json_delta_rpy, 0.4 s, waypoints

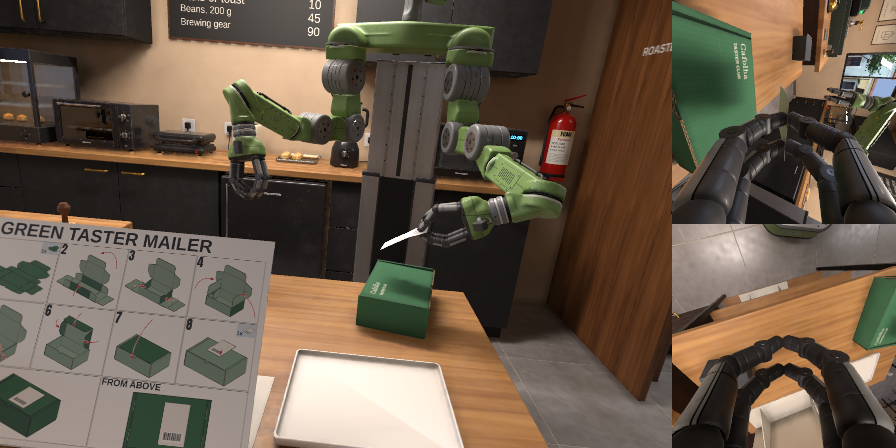R 531 -289 1000, 17 24 -96, -4 97 24, 0, tips 18 -7 146, 18 6 146, -18 6 146, -18 -7 146. L 548 169 981, 2 -91 -42, 1 -42 91, 0, tips 18 9 145, 18 -3 144, -18 -5 145, -18 7 146. Base. Camera 1475 232 1243, -92 -28 -28, -31 95 8

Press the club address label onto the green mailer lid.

{"right": {"position": {"x": -0.5, "y": 0.2, "z": 0.4}, "thumb": {"thumb_x": 0.0, "thumb_y": 2.8, "thumb_z": -1.2}, "index": {"index_x": 0.0, "index_y": -3.7, "index_z": -1.7}, "middle": {"middle_x": 0.0, "middle_y": -3.0, "middle_z": -1.6}, "ring": {"ring_x": 0.0, "ring_y": 3.2, "ring_z": -1.7}}, "left": {"position": {"x": 0.0, "y": -1.3, "z": 1.0}, "rotation": {"roll": -0.7, "pitch": 0.0, "yaw": -0.1}, "thumb": {"thumb_x": 0.0, "thumb_y": -4.6, "thumb_z": -1.7}, "index": {"index_x": 0.0, "index_y": 7.5, "index_z": -3.5}, "middle": {"middle_x": 0.0, "middle_y": 9.3, "middle_z": -4.2}, "ring": {"ring_x": 0.0, "ring_y": -9.1, "ring_z": -4.0}}, "base": {"forward": 0.1, "left": -0.2, "turn_left": 0.0}}
